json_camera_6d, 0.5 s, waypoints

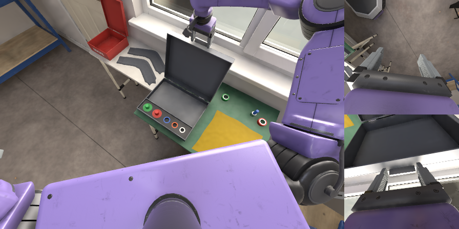R 138 -350 621, 17 16 97, -82 -52 23, 77. L -588 131 396, 0 41 91, -98 18 -8, 94. Base. Head -11 66. Camera 762, 0 -41 -91
{"right": {"position": [0.138, -0.350, 0.621], "rotation": [-0.543, 0.839, -0.047, -0.823, -0.519, 0.232], "gripper": 0.077}, "left": {"position": [-0.588, 0.131, 0.396], "rotation": [0.198, 0.895, -0.399, -0.980, 0.181, -0.081], "gripper": 0.094}, "base": [0.000, 0.000, 0.000], "head": [-0.200, 1.151]}

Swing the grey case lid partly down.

{"right": {"position": [0.117, -0.324, 0.605], "rotation": [-0.553, 0.826, -0.109, -0.822, -0.519, 0.233], "gripper": 0.062}, "left": {"position": [-0.588, 0.131, 0.396], "rotation": [0.198, 0.895, -0.399, -0.980, 0.180, -0.081], "gripper": 0.094}, "base": [0.000, 0.000, 0.000], "head": [-0.200, 1.151]}
